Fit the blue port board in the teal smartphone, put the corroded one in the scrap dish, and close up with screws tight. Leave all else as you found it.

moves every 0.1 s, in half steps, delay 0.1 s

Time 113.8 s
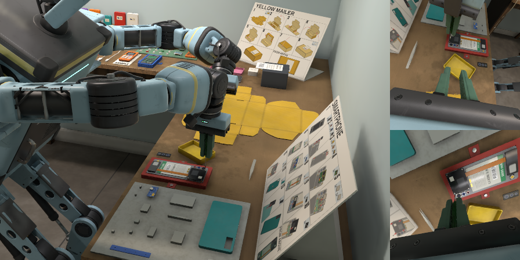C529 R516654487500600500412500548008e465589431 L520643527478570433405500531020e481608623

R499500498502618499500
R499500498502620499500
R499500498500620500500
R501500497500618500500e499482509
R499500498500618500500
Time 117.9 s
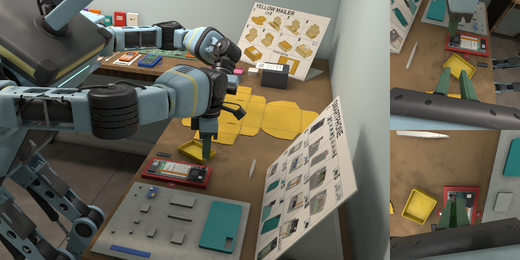C529 R516654487500600500502500400008e465593430 L520643527478570432405500531020e481609623

R499500496500548500500e497488497
R497500492500598500500
R498498488500616500500
R496502482502618499500
R496500478502618499500
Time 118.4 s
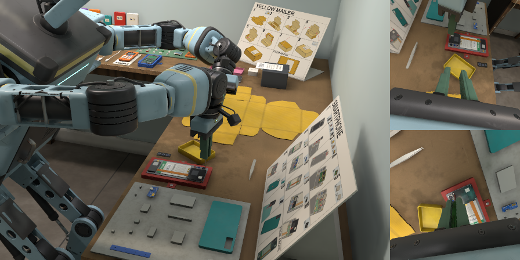C529 R515654485500600499446499416008e465591429 L520643527478570433405500531020e481608623

R495500474500618500500e493484481
R494500472500618500500
R495500474500618500500
R496500476502618499500
R496500478502618499500
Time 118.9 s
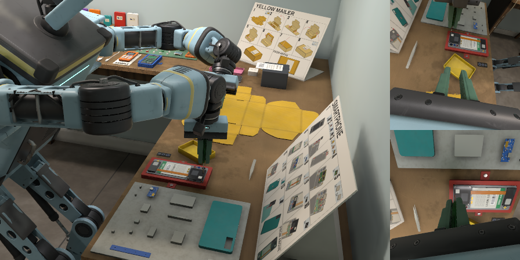C529 R514654479500600500401500511008e463588424 L520643527478570432405500531020e481609623

R498500484500618500500e492484490
R499500490500618500500e495480498
R498500494500618500500e496482499
R499502496500618500500
R499500498500618500500
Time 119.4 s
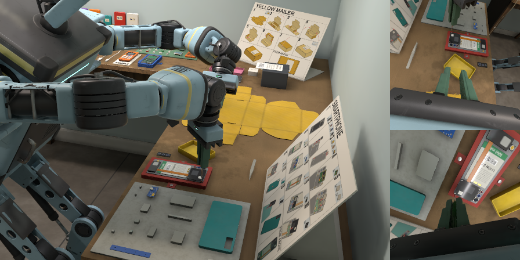C529 R513654475500600500467500594008e461584421 L520642527478570432405500531020e481608623

R502498499500616500500
R500500500502618499500
R499500498500618500500e497476510
R499500498500618500500
R500500500500610500500
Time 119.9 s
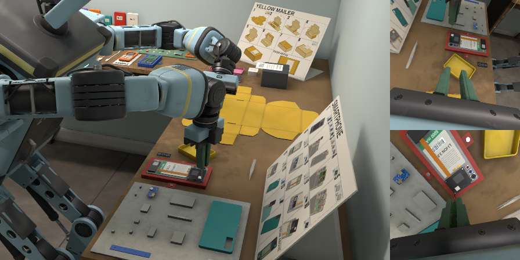C529 R513654474500600500570500572008e460580423 L520643527478570433405500531020e481608623

R498500501500568500500
R500498500500524500500
hold
hold
R500510500
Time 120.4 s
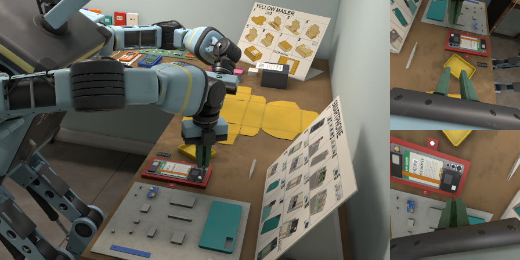C529 R513654474500600500597500526008e460578424 L520643527478570432405500531020e481608623

R500518500500492500500
R501514502500450500500
R501504502500406500500
R501504502500386500500
R501504502500380500500
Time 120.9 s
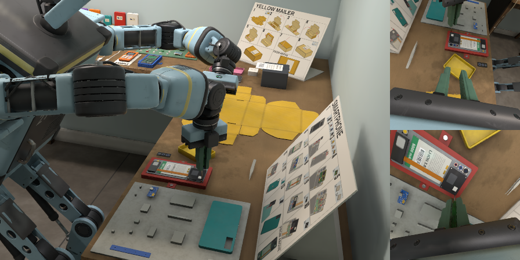C529 R513656475500600500581500559008e461581423 L520643527478570432405500531020e481608623

R499504503500380500500
R498504501500380500500e500510494
R498504501501380502500
R500504500499380503500
R500504500498380501500
